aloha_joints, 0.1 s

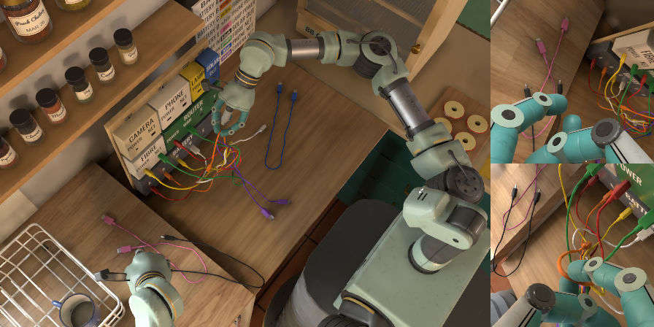R joints 102 28 -96 76 -75 76 -86, 587 -33 247, 1 61 -79, 29 -76 -58, 12, tips 0 28 102, 7 0 143, -7 1 143. L joints 129 78 -108 121 -108 77 0, 486 339 298, 58 -27 -77, 70 -32 64, 20, tips 0 -28 101, 12 -7 146, -11 -7 146. Torso joints 387. Base. Camera 148 435 1333, 27 -36 -89, -77 -64 2
[2.246, 1.353, -1.883, 2.112, -1.888, 1.340, -0.005, 0.14, 0.000, -0.028, 0.101, 0.012, -0.007, 0.146, -0.011, -0.007, 0.146, 1.785, 0.493, -1.675, 1.329, -1.306, 1.332, -1.502, 0.09, 0.000, 0.028, 0.102, 0.007, 0.000, 0.143, -0.007, 0.001, 0.143, 0.387, 0.000, 0.000, 0.000]

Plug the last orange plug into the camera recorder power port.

[2.246, 1.353, -1.883, 2.113, -1.888, 1.340, -0.005, 0.14, 0.000, -0.029, 0.102, 0.012, -0.008, 0.146, -0.011, -0.007, 0.146, 1.809, 0.477, -1.672, 1.303, -1.297, 1.371, -1.507, 0.00, 0.000, 0.028, 0.100, -0.002, -0.001, 0.138, 0.002, -0.001, 0.138, 0.387, 0.000, 0.000, 0.000]
